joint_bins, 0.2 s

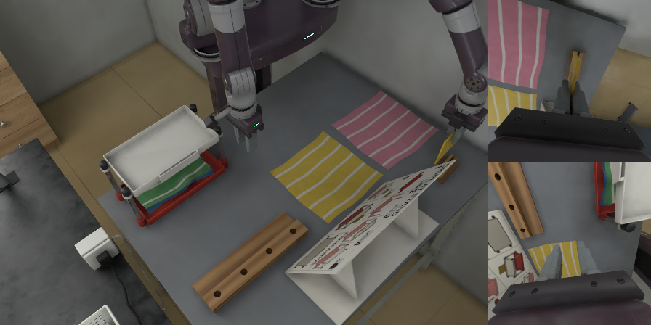R joints 14 -2 55 113 0 14 -111, 299 -245 239, 0 0 -100, -99 -12 0, 32. L joints 10 68 5 68 0 38 -88, 564 274 148, 1 0 -100, 98 20 1, 8. Torso joints 845. Base. Camera 946 -590 1122, -54 27 -80, 54 84 -8

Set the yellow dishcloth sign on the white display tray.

128 128 128 128 128 128 128 86 124 96 141 166 128 109 132 23 128 128 128 128
